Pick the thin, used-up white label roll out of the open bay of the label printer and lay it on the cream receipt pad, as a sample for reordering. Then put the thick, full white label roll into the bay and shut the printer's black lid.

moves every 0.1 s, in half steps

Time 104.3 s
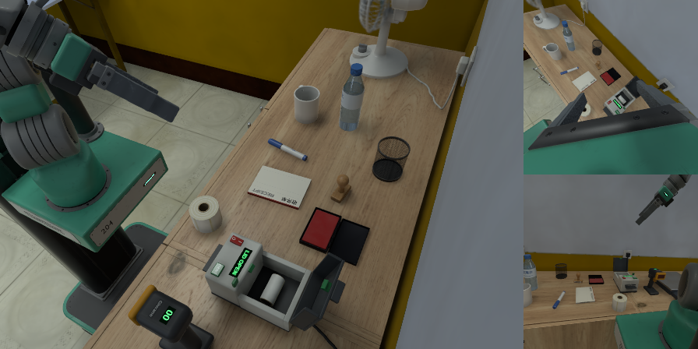C550 R456590357566574511550467420110e362555410

R500500500500500500490
R511524491500496503500
R528562475500490510481
R540590465501486516500
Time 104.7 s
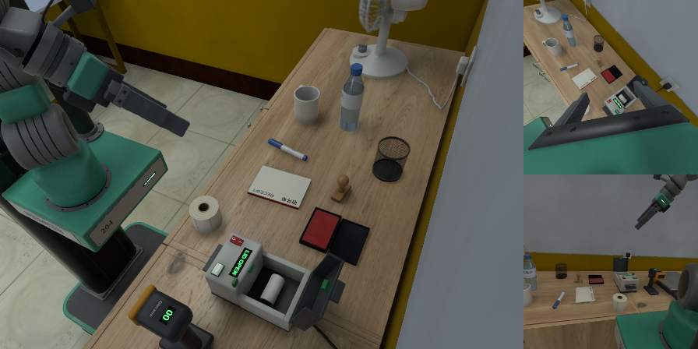C550 R459598354562577514555469423093e363554406

R543596464501484516484
R542596466499484514500
R541594463499484514490
R542596462499484514500
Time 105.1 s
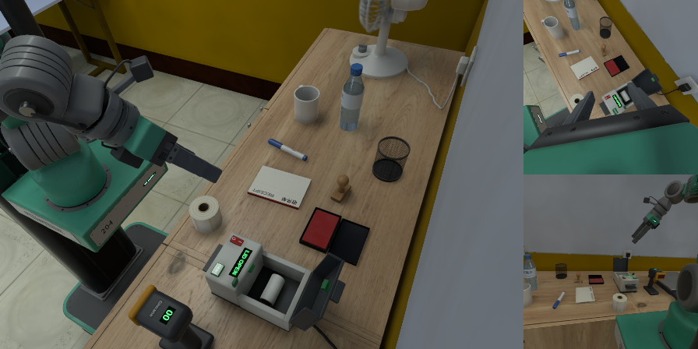C550 R468618346550583522568478430072e370552391

R542596462499486514490
R542592462498486513500
R544592460498486513494
R546590457501484513500
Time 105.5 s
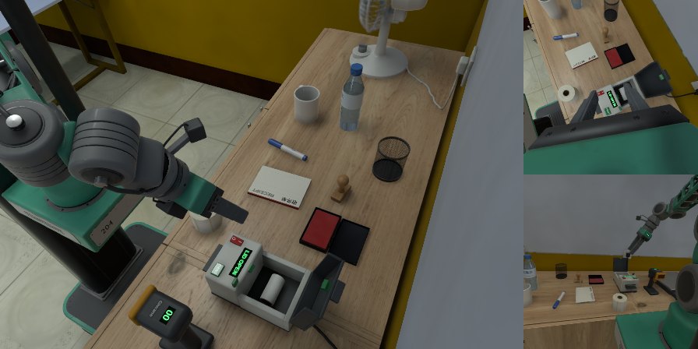C550 R477638338538588528578486438057e384554374

R549588456501484513500
R550584455499486514500
R554584452498486513495
R555580451498484513500
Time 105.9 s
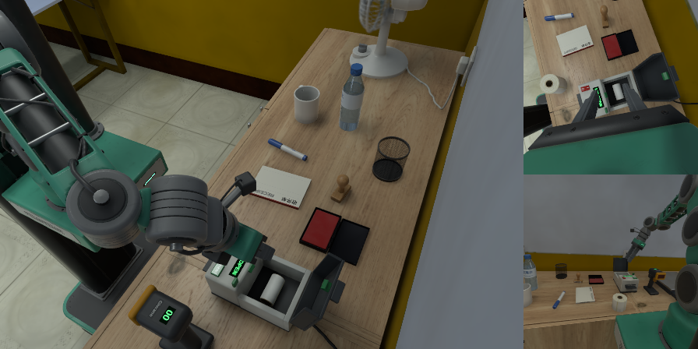C550 R488656329525591532585495448052e401565358

R556578449499484514500
R544558460500490510500
R521530481
hold
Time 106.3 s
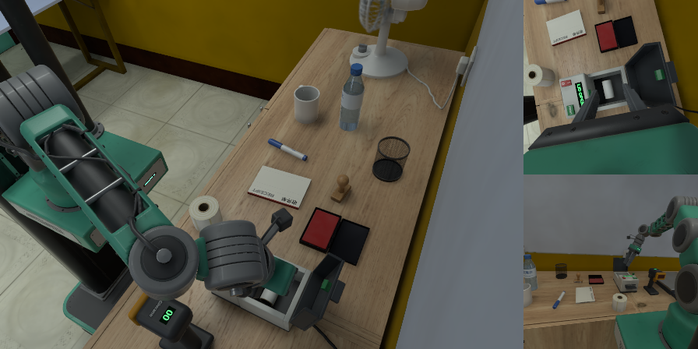C550 R495666323517593534589501454052e414579346

R500498500498500499500
R501500498
R501500498500500500497
R494520505
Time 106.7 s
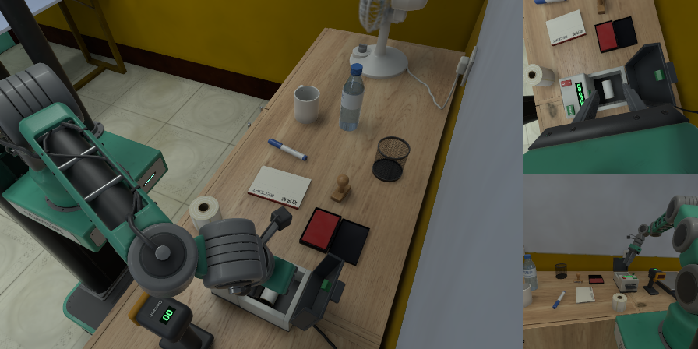C550 R495666322517593533589500454052e414579346

R485554514
R483578517498498499500
R489586509
R496586502
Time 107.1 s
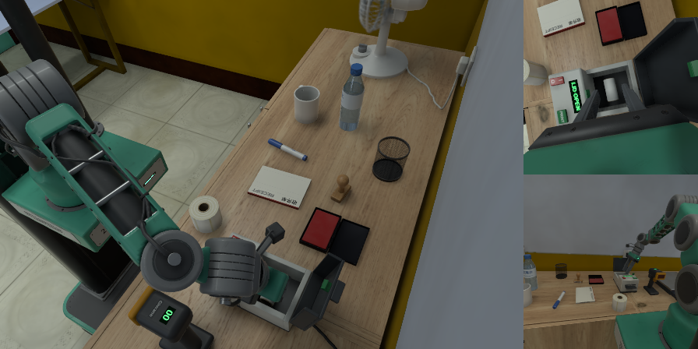C550 R492682325517593534589500455049e414579348

R500586500500500500496
R500576500
R500562500498502499496
R500536500
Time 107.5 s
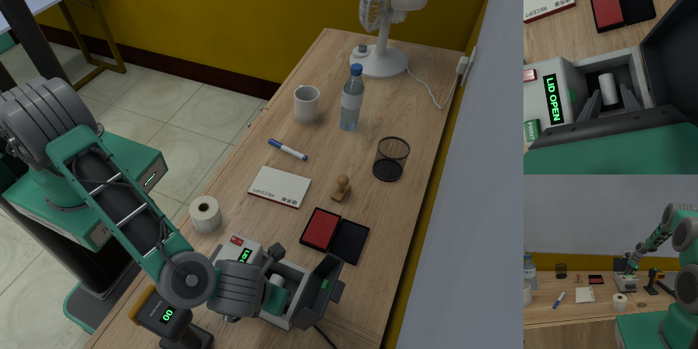C550 R492697325517593534589500454041e417585345

R500514500498500499496
hold
R500498500500500500496
hold
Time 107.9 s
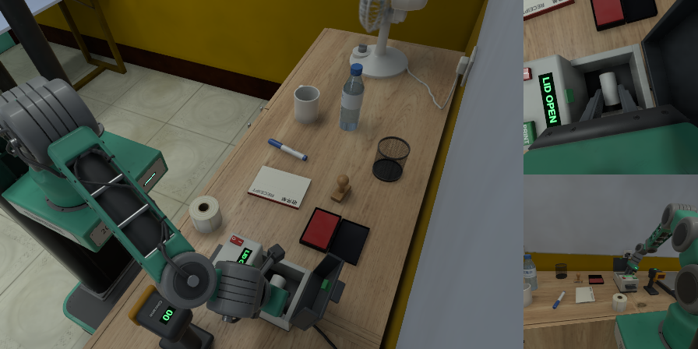C550 R492698325517593534589500455033e418585345

R500500500500500500496
hold
R500500500500500500496
hold
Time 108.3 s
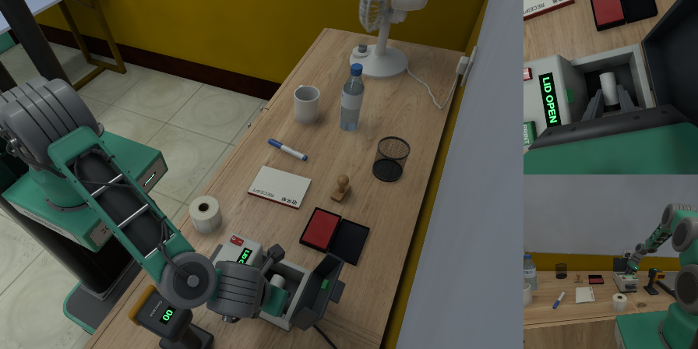C550 R492698325517593534589500455029e418585345

R500500500500500500496
hold
R500500500500500500506
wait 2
R500456500
R500412500500500500506
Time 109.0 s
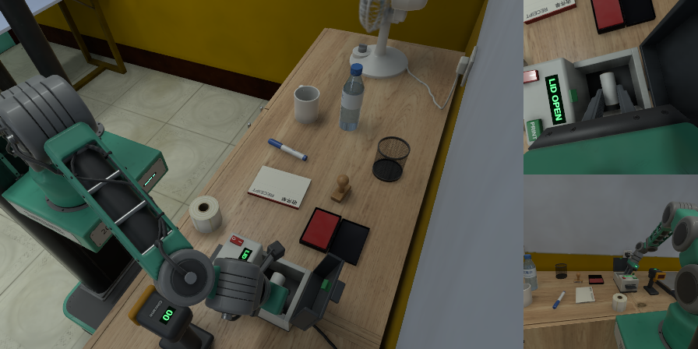C550 R492692325518593533589499454028e417584346

R500388500
R500398507
R502416521502504501500
R502436538502508501500
